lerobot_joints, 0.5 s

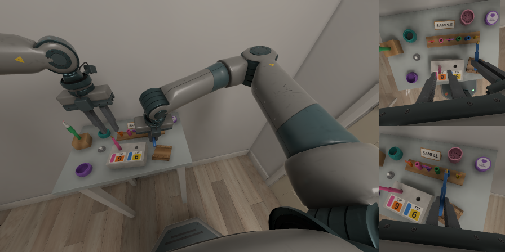R joints 98 16 -99 121 71 -75 104, 522 56 75, 32 20 -93, 12 -98 -16, 12. L joints 121 42 -113 116 -69 78 -113, 525 201 170, -2 -2 -100, 0 -100 2, 32. Torso joints 622. Base. Camera 134 -18 528, 67 -17 -72, -24 -97 0
{"right_j1.pos": 97.8, "right_j2.pos": 15.8, "right_j3.pos": -98.6, "right_j4.pos": 121.3, "right_j5.pos": 71.1, "right_j6.pos": -75.0, "right_j7.pos": 103.8, "right_grip.pos": 10, "left_j1.pos": 121.1, "left_j2.pos": 41.5, "left_j3.pos": -113.2, "left_j4.pos": 115.6, "left_j5.pos": -68.7, "left_j6.pos": 78.3, "left_j7.pos": -112.7, "left_grip.pos": 25, "t1.pos": 622.2, "forward.pos": 0.0, "left.pos": 0.0, "turn_left.pos": 0.0}

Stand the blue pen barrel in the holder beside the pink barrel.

{"right_j1.pos": 96.0, "right_j2.pos": 22.5, "right_j3.pos": -101.0, "right_j4.pos": 128.2, "right_j5.pos": 50.7, "right_j6.pos": -66.0, "right_j7.pos": 91.9, "right_grip.pos": 0, "left_j1.pos": 116.7, "left_j2.pos": 39.5, "left_j3.pos": -109.2, "left_j4.pos": 102.7, "left_j5.pos": -58.1, "left_j6.pos": 78.5, "left_j7.pos": -123.0, "left_grip.pos": 25, "t1.pos": 623.2, "forward.pos": 0.1, "left.pos": -0.1, "turn_left.pos": 0.0}
